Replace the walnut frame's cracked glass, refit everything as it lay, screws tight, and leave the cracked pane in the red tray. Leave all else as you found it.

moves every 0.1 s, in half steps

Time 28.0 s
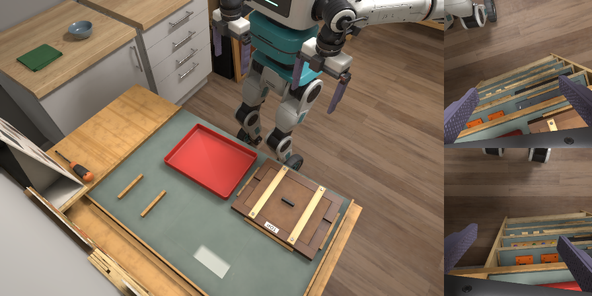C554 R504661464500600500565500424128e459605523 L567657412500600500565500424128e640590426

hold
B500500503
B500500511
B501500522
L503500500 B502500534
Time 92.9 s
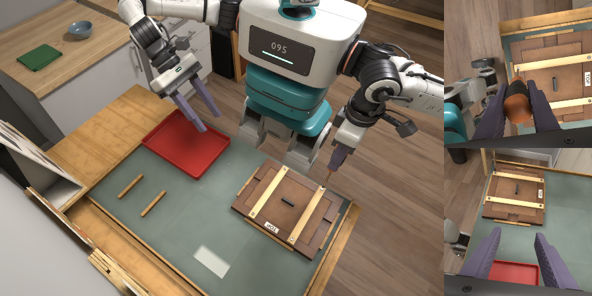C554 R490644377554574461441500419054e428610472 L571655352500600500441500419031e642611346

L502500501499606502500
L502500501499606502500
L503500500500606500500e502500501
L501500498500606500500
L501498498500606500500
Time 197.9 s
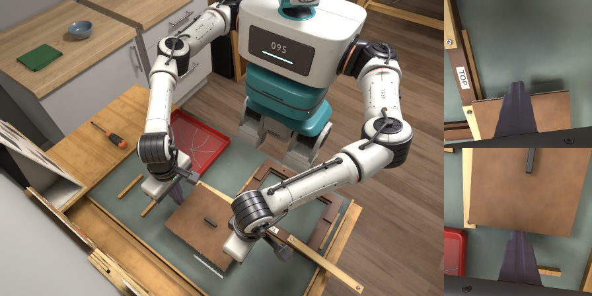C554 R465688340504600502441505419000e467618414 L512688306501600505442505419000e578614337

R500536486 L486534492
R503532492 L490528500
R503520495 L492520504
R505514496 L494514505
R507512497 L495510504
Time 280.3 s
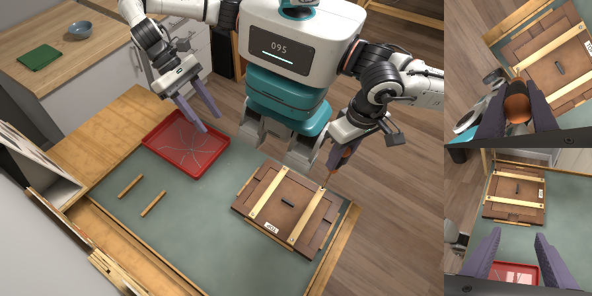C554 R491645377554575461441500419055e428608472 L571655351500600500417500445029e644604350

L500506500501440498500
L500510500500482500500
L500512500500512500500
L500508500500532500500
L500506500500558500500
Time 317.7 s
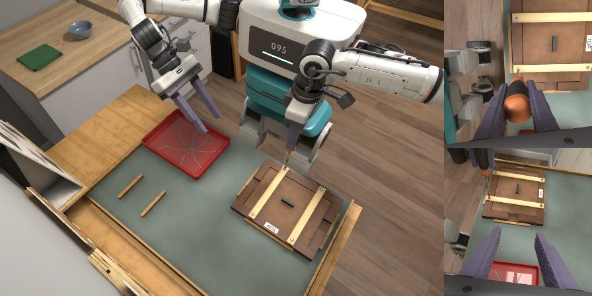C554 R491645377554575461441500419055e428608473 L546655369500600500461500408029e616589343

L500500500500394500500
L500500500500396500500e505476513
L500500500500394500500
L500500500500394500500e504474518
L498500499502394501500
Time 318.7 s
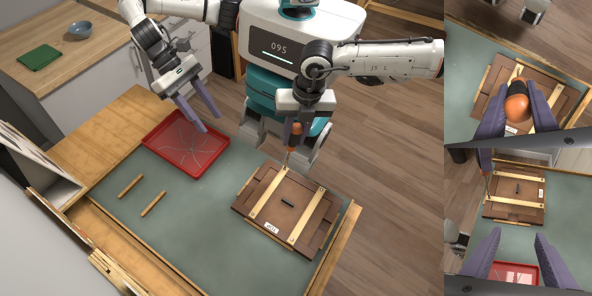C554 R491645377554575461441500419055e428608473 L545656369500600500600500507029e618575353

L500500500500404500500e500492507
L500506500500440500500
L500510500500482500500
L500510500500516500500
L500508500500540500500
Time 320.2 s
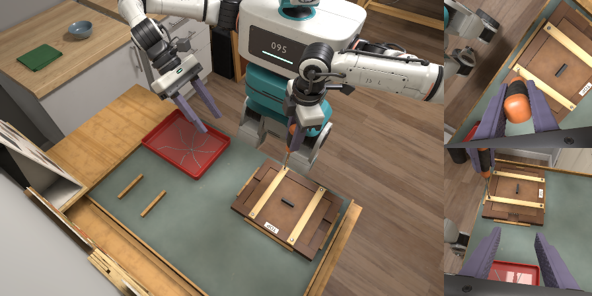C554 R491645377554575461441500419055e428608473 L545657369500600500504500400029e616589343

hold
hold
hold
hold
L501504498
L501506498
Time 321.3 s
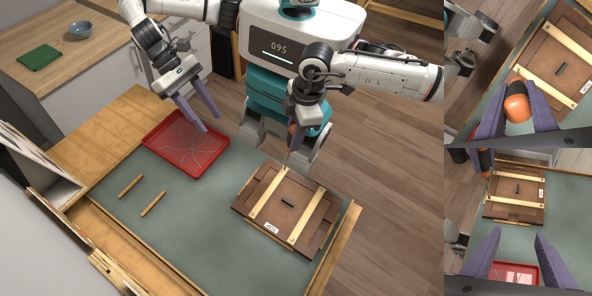C554 R491645377554575461441500419055e428608473 L545657369500600500507500400029e616589343

L501506498500532500500
hold
hold
hold
L500506500500512500500
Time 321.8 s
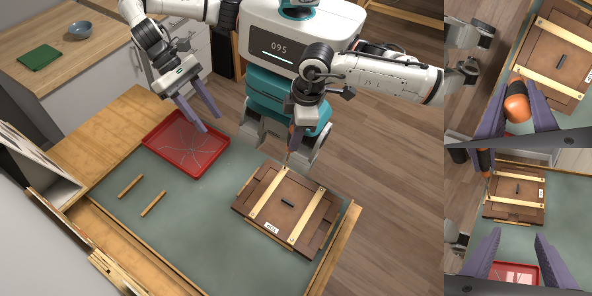C554 R491645377554575461441500419055e428608473 L545657369500600500495500400029e616590343

L500506500500520500500
L500506500500530500500e498500499
L500506500500538500500
L500506500500534500500
L500506500500524500500
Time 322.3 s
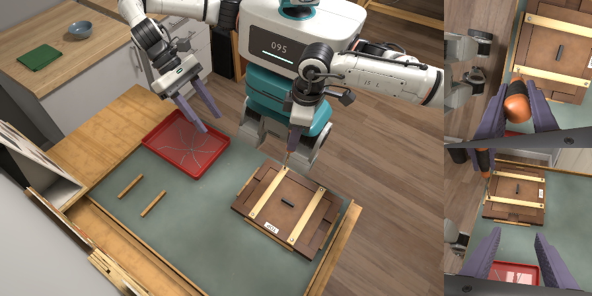C554 R491645377554575461441500419055e428608473 L545657369500600500472500404029e615591342

L500506500500514500500
hold
hold
L500506500500494500500
L500502500500484500500
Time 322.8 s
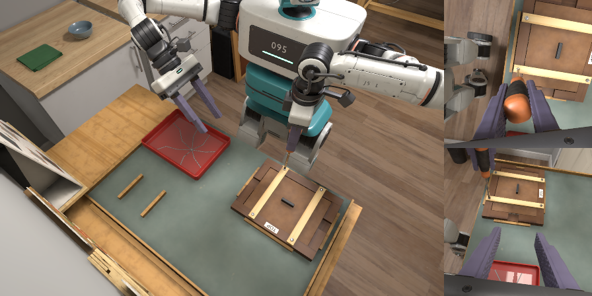C554 R491645377554575461441500419055e428608473 L545657369500600500470500405029e615591342

L500498500500486500500
L500490500
L494472501500494503500
L483458500504486505500
L448464500515460513500e494488505
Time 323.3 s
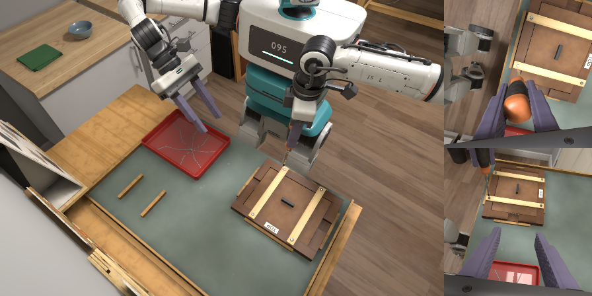C554 R491645377554575461441500419055e428608473 L544652369498600501481501402029e615589343

L414478500525436523500e490498500
L400490500535426527500e493514493
L400498500542426527500e499526487
L405506499548432526500e506534485
R501502498 L411512501550440526500
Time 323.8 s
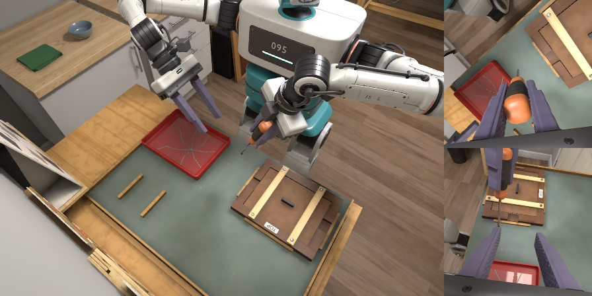C554 R491645377554575461441500419055e428608473 L518649369468591525539537416029e614593341

R510516493 L418512501551446521500
R522530486 L427508500549454518500
R528536481 L444506499541466512500
R527538480 L464504499529478508500
R524536483 L483502500514488505500
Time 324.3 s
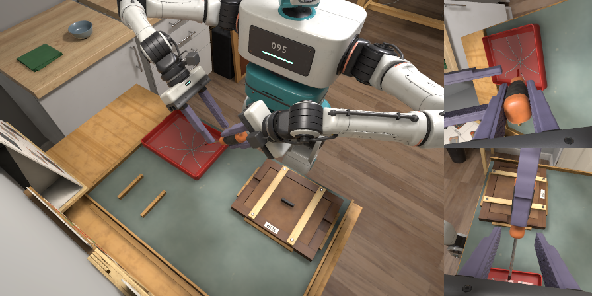C554 R496652373554575461441500419055e429609467 L501652369444572541557570457029e614603337

R522530486500500500460 L494500501
R513518492500500500460
R504504498500500500460
R500500500500500500460
R502498501500500500473
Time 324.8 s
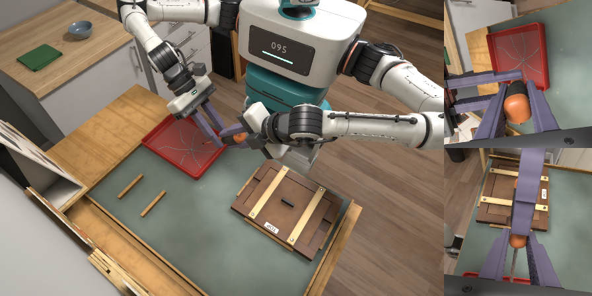C554 R499657371554575461441500419027e429610464 L500652370443571541557571459029e614604337

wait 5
L498502499500500500529
hold
hold
hold
hold
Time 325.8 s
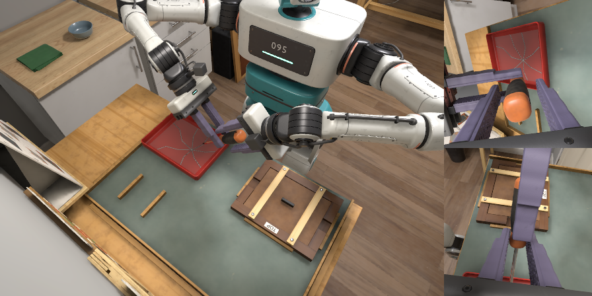C554 R499656371554575461441500419027e429610464 L500652369443571541557571459058e614604337

L502500501
hold
hold
R500500500 L505492496
L515480489
L528466481
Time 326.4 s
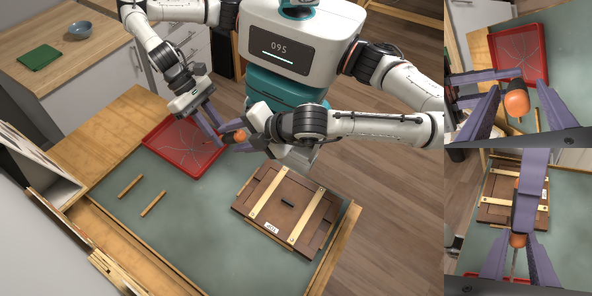C554 R499656371554575461441500419027e429610464 L502649368443571541557571459058e615604337

L540452472e538490512
L545446468e540488513
L545444468e534494512
L537452472e527496510
L527466480e519496508
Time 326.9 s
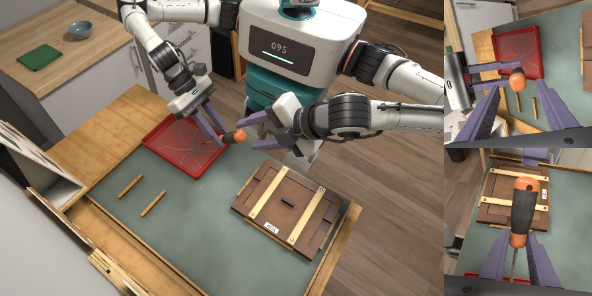C554 R499656371554575461441500419027e429611464 L514635360443571541557571459058e625602340

L516480487
L506492495
hold
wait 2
B500500501
B500500511
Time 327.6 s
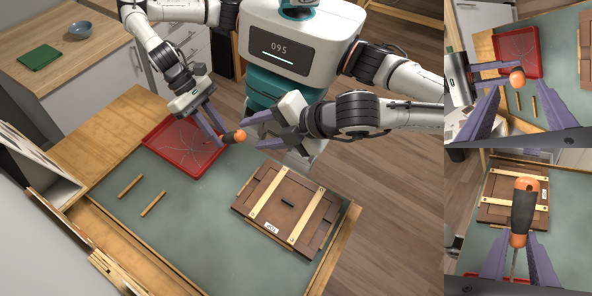C554 R499656371554575461441500419027e429611464 L515633359443571541557571459058e626602341

B500500528
L504500498 B500500544
R504500498 B500500550
B500500546
B500500533
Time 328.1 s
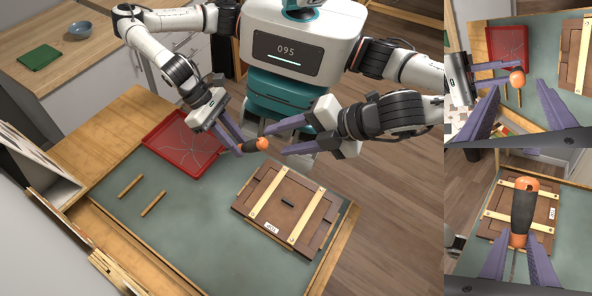C554 R513657362559575470454500411027e430611444 L531633353437571532563571468058e643602353

B500500515
R496498502 L496500502
hold
hold
hold
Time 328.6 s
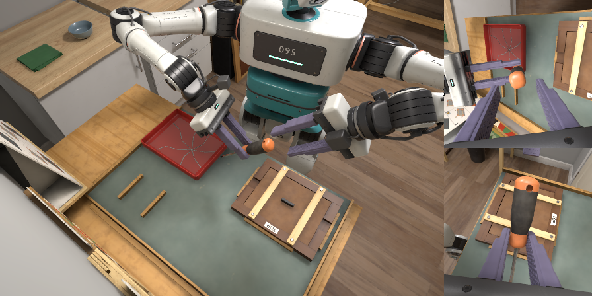C554 R515656362560575471456500410027e430611441 L533633353436571531564571469058e646602355

hold
hold
R475504504502502504500
R447508509504502508500
R418512513505502511500
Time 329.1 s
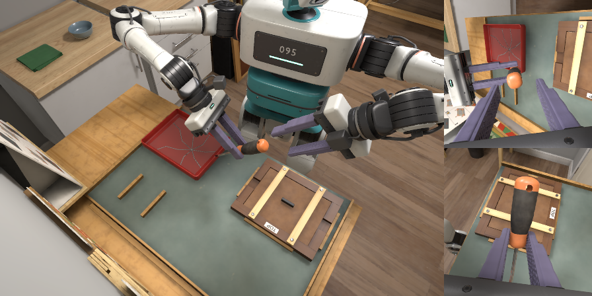C554 R510657362557577472456500410027e429611444 L533633352436571531564571469058e646602355

R397516518507504515500
R388518519507506517500
R386518519507506517500e489496544
R384518518507504517500e491494540
R381520519507504517500
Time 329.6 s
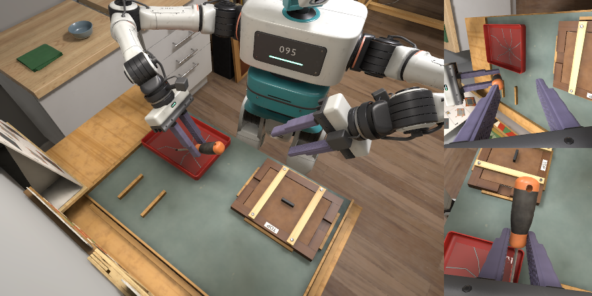C554 R479662367544586474452499412027e425611455 L533633353436571531564571469058e646602355

R382520517506506519500
R384518518506506519500
R384516518506506519500
R384518518507506517500
R386518519507506517500e499496512
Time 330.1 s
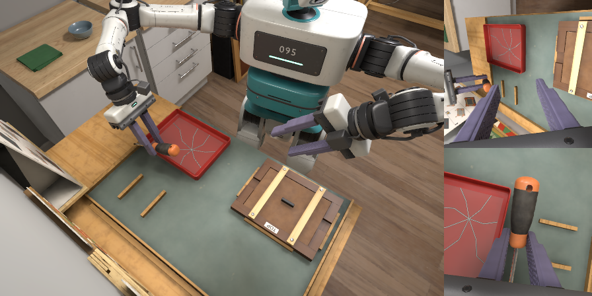C554 R446667373528593478448496415027e424613462 L533633353436571531564571469058e646602355

R383516520506506519500
R383516520506506519500
R384518518506506519500
R384518518506506519500
R384516518504506518500
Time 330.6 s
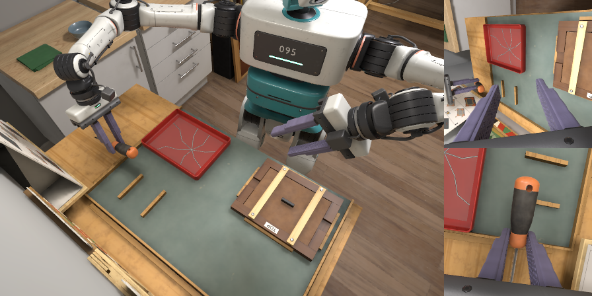C554 R414672378511598483444492417027e423613463 L533633352436571531564571469058e646601355

R384516518504506518500
R384516518503506520500e501498481
R392522514503504520500e503496478
R403526509503504517500
R426530504501504513500
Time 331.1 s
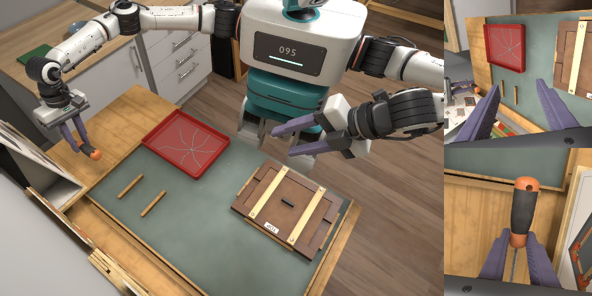C554 R384678383495599486442486420027e424614457 L533633352436571531564571469058e646602355

R452536498501502508500
R470542491501502506500
R479544488
R486542488
R493538490
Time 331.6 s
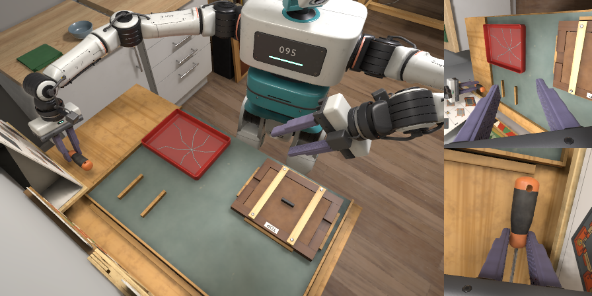C554 R375689381491599487441485421027e425619450 L533633352436571531564571469058e646602355

R497522493
hold
hold
hold
hold
R500502500
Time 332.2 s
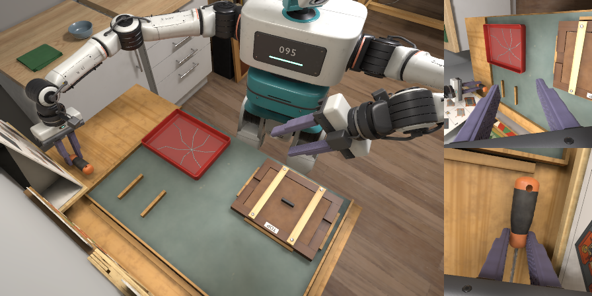C554 R374692380491599487441484421027e425620449 L533633352436571531564571469058e646602355

R498506499
R498510499
R498510499
R498510499
R498510499
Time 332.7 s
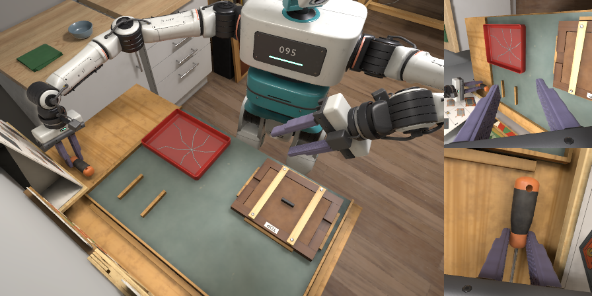C554 R374695380491599487441484421027e426622448 L533633353436571531564571469058e646602355

R498510499
R500508500
R500508500
R498510499
R498508499
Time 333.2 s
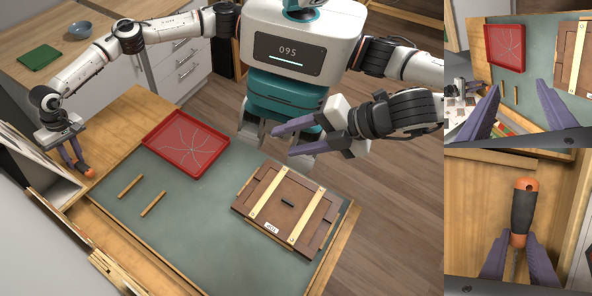C554 R373698380491599487441484421027e426623448 L533633353436571531564571469058e646602355

hold
R500500500
hold
hold
R500498500500500500512
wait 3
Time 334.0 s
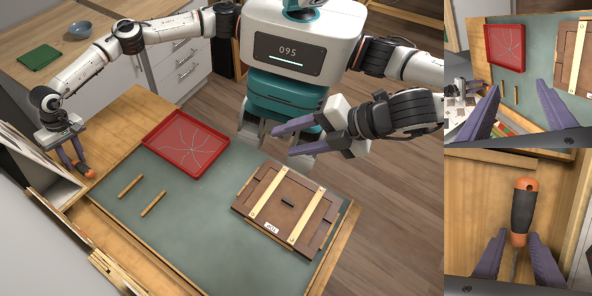C554 R373698380491599487441484421039e426623447 L533633353436571531564571469058e646602355

hold
hold
hold
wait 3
R502488501
R505468506
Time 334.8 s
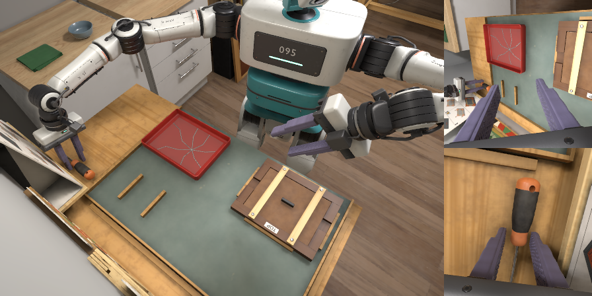C554 R374696380491599487441484421039e426623448 L533633352436571531564571469058e646602355

R511450513
R516442516
R528442520
R546448525504500498500
R568456531505500496500
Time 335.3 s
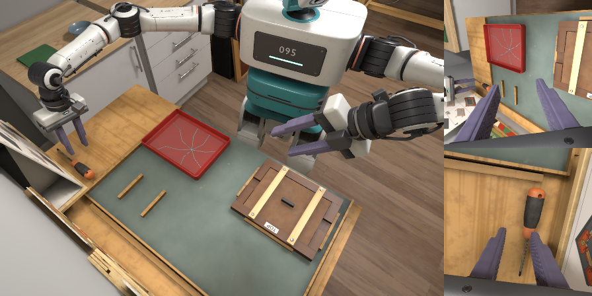C554 R382681386491599488441485420039e424616459 L533633353436571531564571469058e646602355

R589462536505500496500
R602468543506500495540
R605474545506500495540
R606480544506498495540e501496550
R608484542507498493540e502496538
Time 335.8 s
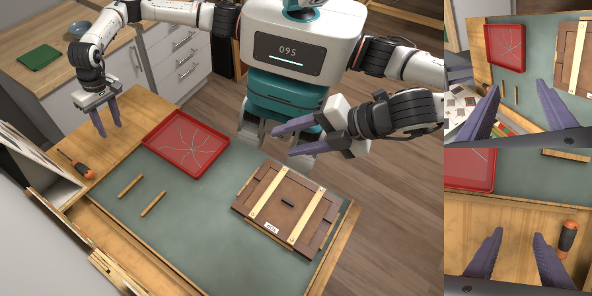C554 R410673398494600493442490419060e423614476 L533633353436571531564571469058e646602355

R609486543507500493540e502500531
R608486545507500493540e503498527
R606486544506500492500
R605486542506500492500
R592488536506500495500
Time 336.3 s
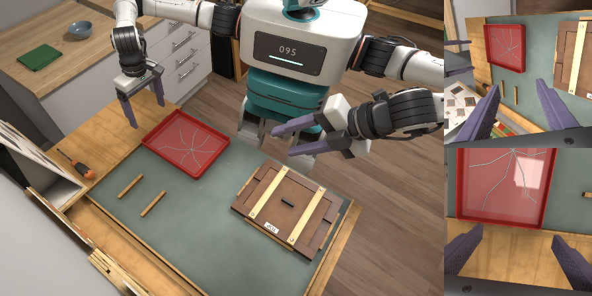C554 R439669410498600498441497419111e424614483 L533633353436571531564571469058e646602355

R569490527506498495500
R544494517
R519498508502500497500
hold
hold
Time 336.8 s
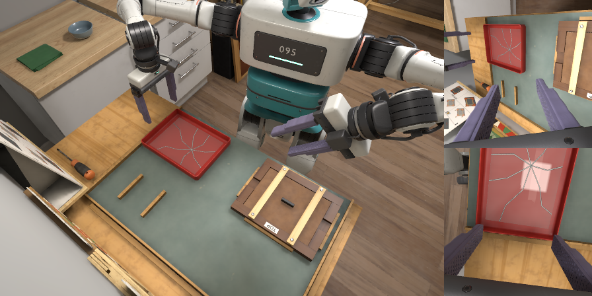C554 R447668413500600500441500419111e424614483 L533633353436571531564571469058e646602355

hold
R487518508
R472538519
R459556530
R453564535
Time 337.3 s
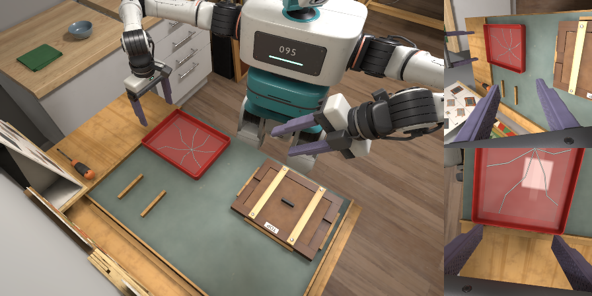C554 R440677418500600500441500419111e424618489 L533633353436571531564571469058e646602355

R463562528
R477554515
R490548507
R499544502
R506528495
